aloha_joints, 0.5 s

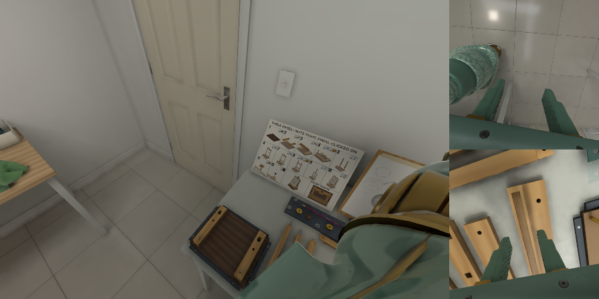R joints -9 81 -102 103 -39 -38 40, -102 -466 65, 0 0 -100, -96 -26 0, 37. L joints 51 80 -49 118 122 -114 -6, 354 402 368, -1 0 -100, 98 18 -1, 54. Torso joints 470. Base. Head -35 42. Camera 98 -48 765, 61 -43 -67, -57 -82 0
[0.884, 1.393, -0.853, 2.060, 2.132, -1.997, -0.111, 0.49, -0.163, 1.412, -1.784, 1.795, -0.677, -0.655, 0.702, 0.34, 0.470, 0.000, 0.000, 0.000, -0.610, 0.733]

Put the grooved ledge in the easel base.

[0.881, 1.392, -0.854, 2.059, 2.128, -1.994, -0.113, 0.49, -0.097, 1.286, -1.844, 1.624, -0.721, -0.617, 0.784, 0.34, 0.471, 0.000, 0.000, 0.000, -0.609, 0.733]
